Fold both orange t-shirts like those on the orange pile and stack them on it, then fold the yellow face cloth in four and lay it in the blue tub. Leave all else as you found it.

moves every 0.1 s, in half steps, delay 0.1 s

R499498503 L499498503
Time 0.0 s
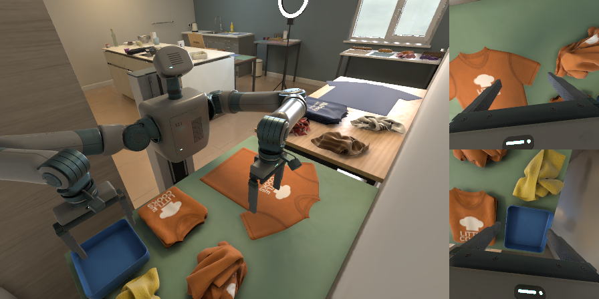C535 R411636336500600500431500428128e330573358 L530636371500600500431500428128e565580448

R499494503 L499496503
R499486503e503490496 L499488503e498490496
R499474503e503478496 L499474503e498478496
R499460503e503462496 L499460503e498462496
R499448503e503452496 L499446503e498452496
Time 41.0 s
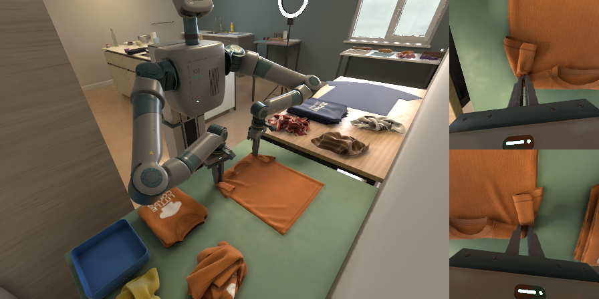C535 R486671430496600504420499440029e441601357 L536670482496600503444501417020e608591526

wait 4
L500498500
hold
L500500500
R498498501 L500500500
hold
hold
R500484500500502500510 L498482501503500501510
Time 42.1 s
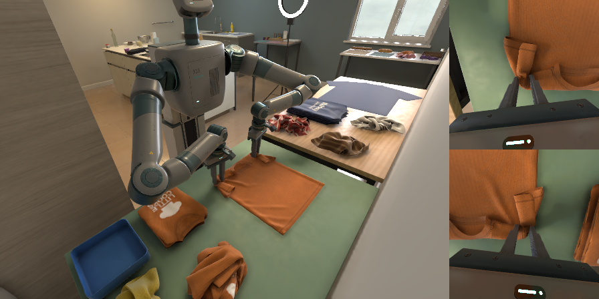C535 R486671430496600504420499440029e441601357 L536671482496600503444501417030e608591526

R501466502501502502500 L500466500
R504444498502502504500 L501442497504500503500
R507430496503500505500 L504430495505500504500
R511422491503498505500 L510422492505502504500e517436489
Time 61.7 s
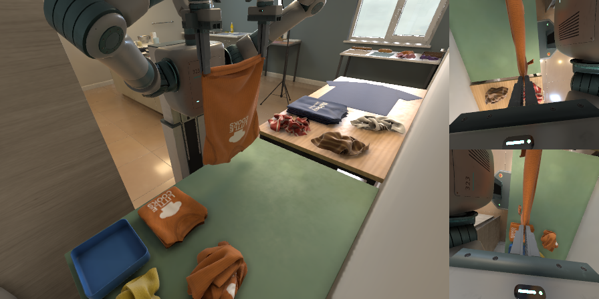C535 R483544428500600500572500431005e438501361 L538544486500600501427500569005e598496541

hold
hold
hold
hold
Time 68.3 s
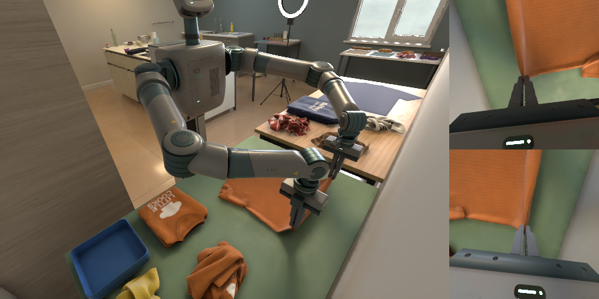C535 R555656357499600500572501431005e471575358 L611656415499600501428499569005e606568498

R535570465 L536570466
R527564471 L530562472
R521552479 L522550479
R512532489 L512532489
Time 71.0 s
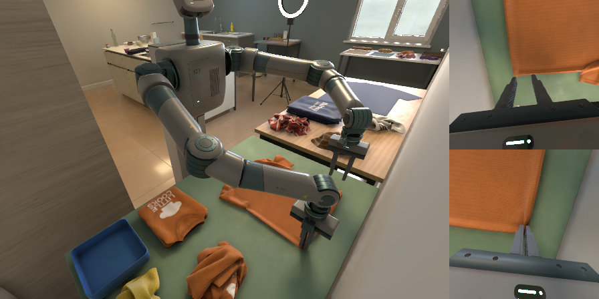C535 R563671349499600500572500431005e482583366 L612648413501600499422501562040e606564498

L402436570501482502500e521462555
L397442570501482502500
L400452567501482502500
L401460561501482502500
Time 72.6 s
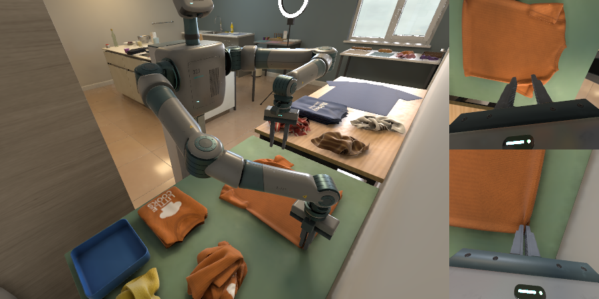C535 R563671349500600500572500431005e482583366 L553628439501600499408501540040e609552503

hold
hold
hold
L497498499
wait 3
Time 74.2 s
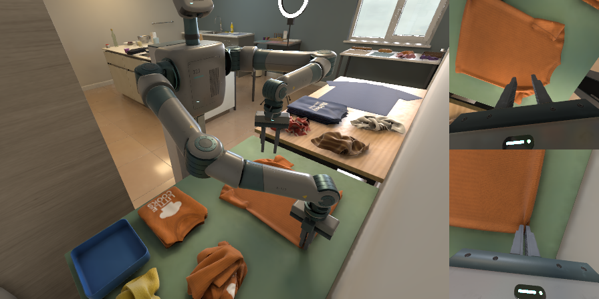C535 R563671349499600500572500431005e482583366 L542630431500600500402500518040e603554489

L425528459500458500500
L425530459498458501500e450524430
L428534460498458501500
L428536460498458501500
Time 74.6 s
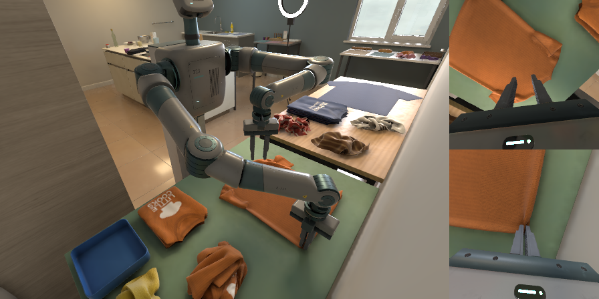C535 R563671349500600500572500431005e482583366 L530634424500600501400500495040e595558477

L427540463498458501500
L427540463500458500500
L427544463499458498500
L427544463499458498500
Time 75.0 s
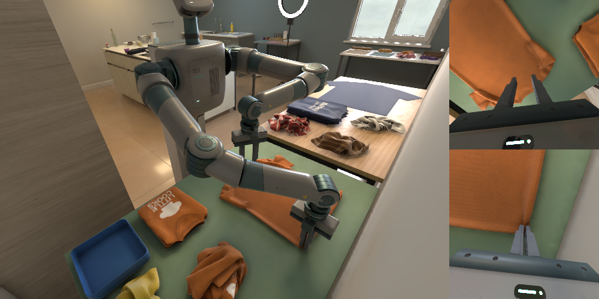C535 R563671349500600500572500431005e482583366 L519640418500600501404500472040e586563467

L428546464498458501500
L427548463498458501500
L424556462498458501500
L421566461498458501500e427550454
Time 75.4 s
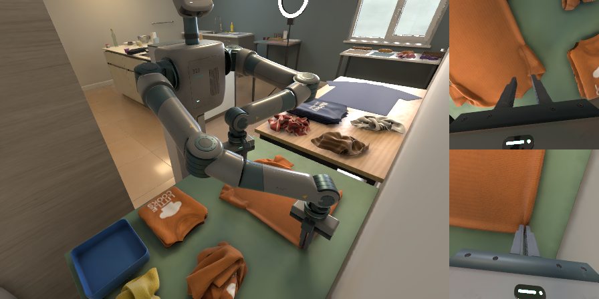C535 R563671349500600500572500431005e482583366 L507648412500600501413501450040e576570458

L429578466498460501500e429558462
L442586473497464499500
L462584485497474499500
L481574495
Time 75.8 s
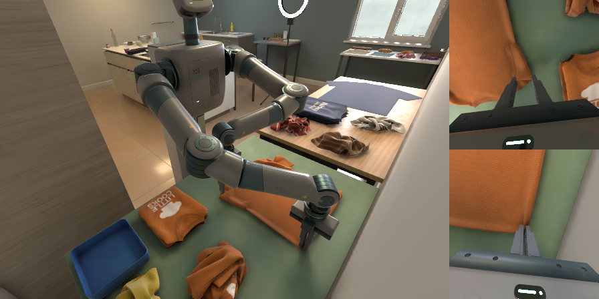C535 R563672349500600500572500431005e482583366 L496660406500600501426501432040e565578452

L496550500
hold
hold
hold
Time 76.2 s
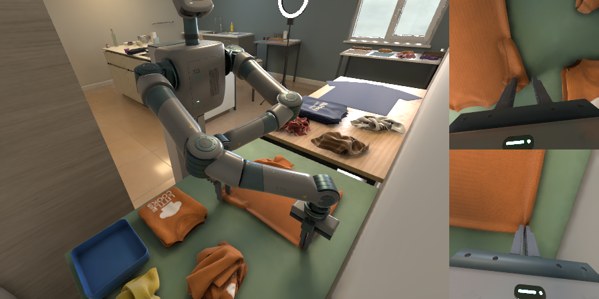C535 R563671349500600500572500431005e482583366 L493670405501600500431501428040e561585451

L499500503500500500500
hold
L499498503
L501502502
L502510499
L504514498
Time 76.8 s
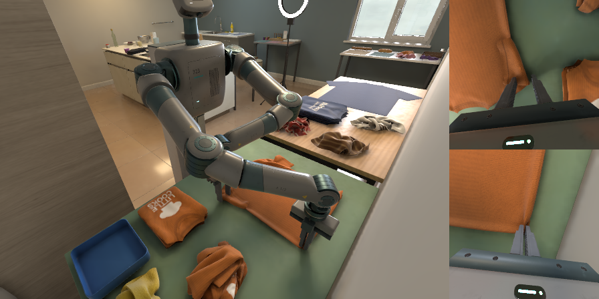C535 R563671349500600500572500431005e482583366 L493670405500600500431501428040e561586452

L503514501
L503508501
L501506502
L502506504500500500491
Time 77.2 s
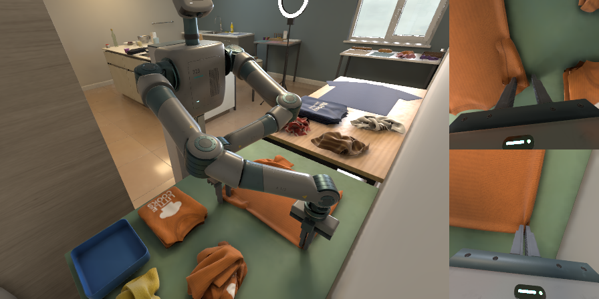C535 R563671349500600500572500431005e482583366 L494672404500600500431501428040e561587452

L506504506
L507504508500500500491
L508502510
L508502510498500501492
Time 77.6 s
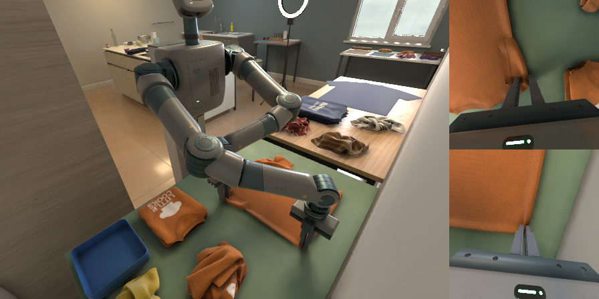C535 R563671349500600500572500431005e482583366 L494672405501600501431501428022e561587452

L509504513
L509504511498500501493
L509504513500500500493
L508504510
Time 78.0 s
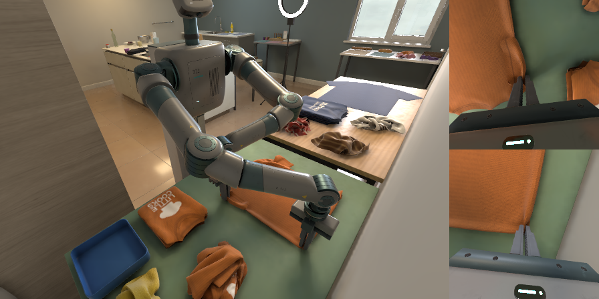C535 R563671349500600500572500431005e482583366 L495672406500600500431500428008e563587453

hold
hold
L503504505
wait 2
R500492504497498499500 L503494505499500503500
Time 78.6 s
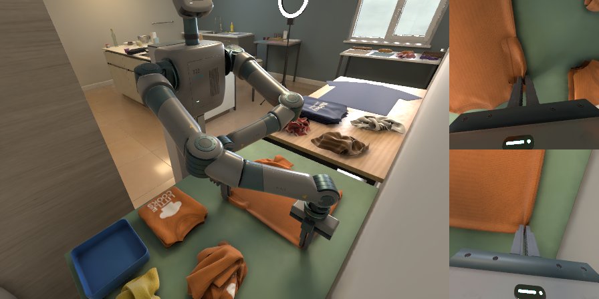C535 R563671349500600500572500431005e482583366 L496672406500600500431500428008e564587454

R502484504494498501500 L504484507496500505500
R503474505489498504500 L508470510493500508500
R505468509485498506500 L511458512490500510500
R507466512485498506500 L513452516486500512500
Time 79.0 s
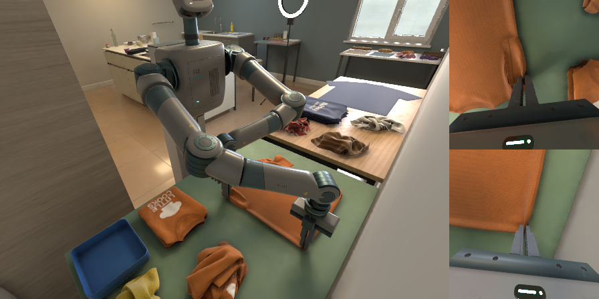C535 R563670349499600496573498431005e482582366 L497670407498600498431497428006e566587455

R509466516485498506500 L515454519486500512500
R511470517485498506500e526476513 L518458524488500511500
R515472519485498506500 L524460528488498511500
R516474521485498506500 L528464530488500511500
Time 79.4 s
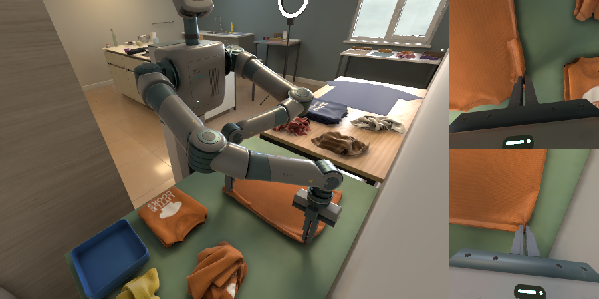C535 R565665351496599488573495432005e484579367 L499663410491599491431487428006e574585461

R517478523485498506500 L531468535488500511500
R518480524485498506500 L532472537490500510500
R521482525484498504500 L534476536490500510500e557494562
R519486526485498506500 L535482538490500510500e558498568
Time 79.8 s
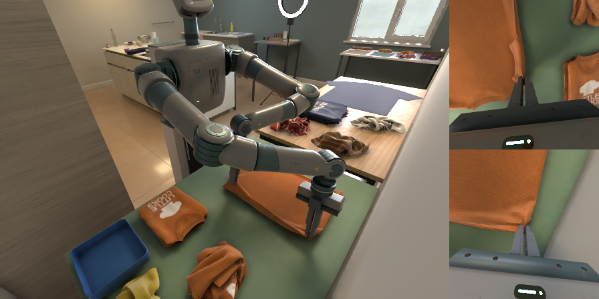C535 R568661354493598480574492434005e489575369 L504658415485598484433478429006e584584469

R522490527484498504500 L535486538490500510500e558498573
R521494525485498506500 L536492540491500512500
R519496526485498506500 L536496540491500512500
R521498525487498505500 L536502540491500512500
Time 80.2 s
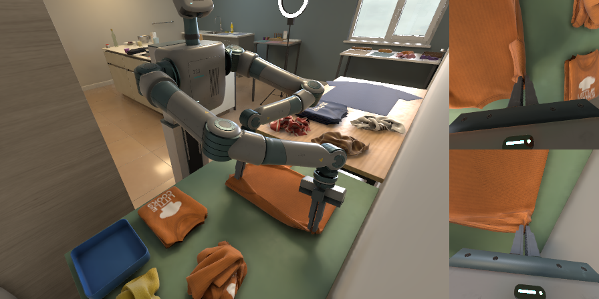C535 R571660358490595472575489435005e494575373 L510656421480596479434470431006e593583480

R520500528486498503500 L536504540488500511500
R519504526484498504500 L535508538488500511500
R518508524484498504500 L533512539488500511495
R518512524485498506500 L531518535488500511500
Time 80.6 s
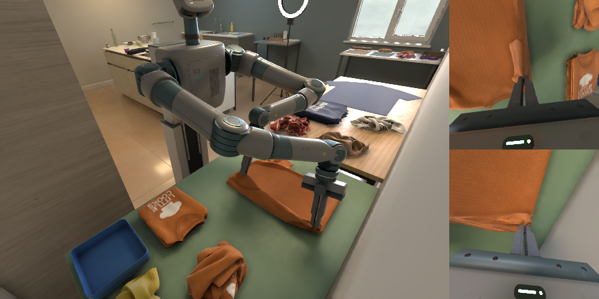C535 R575661362488593464576486437005e500575378 L516657427474592473436462433006e600586494

R517516523485498506500 L531524535488500511500
R516520521483498507500 L526530531488500511500
R512522518482498505500 L523534529486498512500
R509524513482498505500 L519540522486498512500e510528581
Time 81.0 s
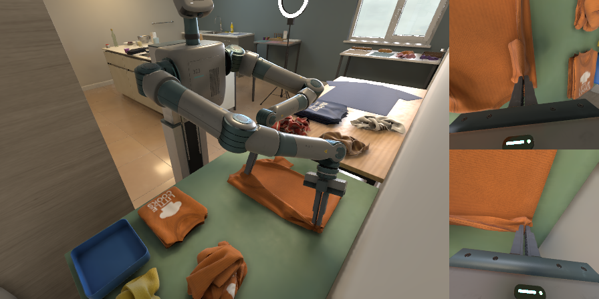C535 R578664365485589456578483439005e506577386 L521661432468589467439454436004e604590509

R506526511482498505500 L514544517486500512500
R505526509484498504500 L510542510488500511500
R501524506486498503500 L507534508490500510500
L503522505
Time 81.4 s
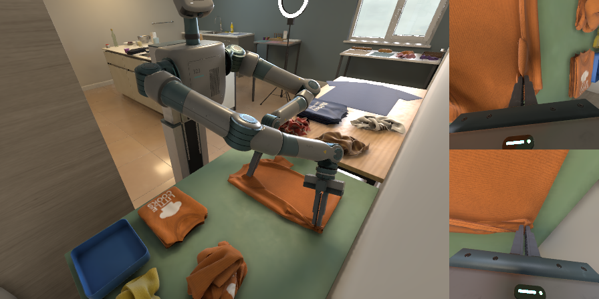C535 R579668367483584448579480442005e511581393 L523667435462584460442445439004e606595521

R498506501 L499512503
hold
hold
hold
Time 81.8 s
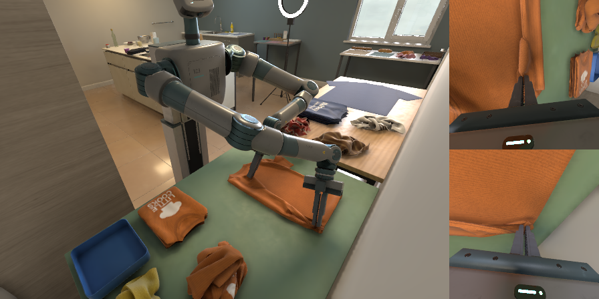C535 R580669367483582446579479443005e512583396 L524670435460582459444443440004e605597525

hold
R496496502 L501494506
R496494505 L505490509
hold
L503494505
hold
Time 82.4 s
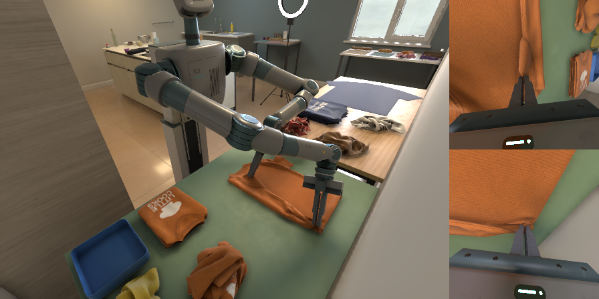C535 R580669368483582446579479443005e512583396 L525669436460582459444443440004e606596526

hold
hold
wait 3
R498498501500500500519 L497498499500500500514
hold
